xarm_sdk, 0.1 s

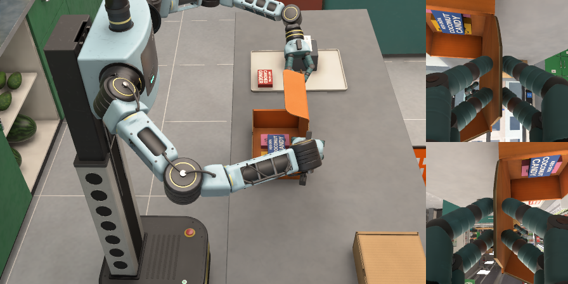R 571 -161 1037, 12 77 -62, -99 17 1, 5, tips 19 -9 131, 19 12 130, -19 12 131, -19 -7 131. L 572 159 1037, 13 -78 -62, 98 17 -1, 5, tips 19 10 131, 19 -12 131, -19 -12 131, -19 7 131. Base. Camera 420 -1233 2070, -8 72 -68, 100 6 -5
right.set_servo_cartesian([570.7, -160.6, 1036.6, 178.9, 51.6, -100.6])
right.set_gripper_position(41)
right.move_thumb(18.9, -9.2, 130.9)
right.move_index(18.6, 12.4, 130.5)
right.move_middle(-18.6, 11.5, 130.9)
right.move_ring(-18.6, -6.7, 131.1)
left.set_servo_cartesian([572.2, 158.9, 1037.0, -179.1, 51.9, 100.7])
left.set_gripper_position(39)
left.move_thumb(18.8, 9.7, 130.9)
left.move_index(18.6, -11.6, 130.8)
left.move_middle(-18.6, -11.5, 130.9)
left.move_ring(-18.6, 7.1, 131.1)
base.move(0.0, 0.0, 0.0)

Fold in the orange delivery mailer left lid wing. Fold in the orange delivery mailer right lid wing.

right.set_servo_cartesian([571.0, -160.7, 1036.4, 178.9, 51.6, -100.6])
right.set_gripper_position(12)
right.move_thumb(18.9, -10.2, 130.9)
right.move_index(18.6, 8.4, 131.5)
right.move_middle(-18.6, 13.4, 130.7)
right.move_ring(-18.6, -4.5, 131.0)
left.set_servo_cartesian([572.4, 158.8, 1037.0, -179.2, 51.9, 100.8])
left.set_gripper_position(0)
left.move_thumb(18.8, -4.3, 125.9)
left.move_index(18.6, 4.4, 123.8)
left.move_middle(-18.6, 3.5, 123.9)
left.move_ring(-18.6, -7.9, 123.1)
